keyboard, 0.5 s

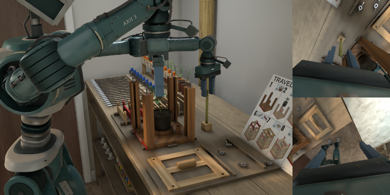R 21 242 789, 0 100 -1, -1 -1 -100, 110. L 242 448 1307, 1 100 0, -78 1 -63, 36. Base. Camera 638, -1 33 94, 100 4 0

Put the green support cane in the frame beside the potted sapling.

L> x36
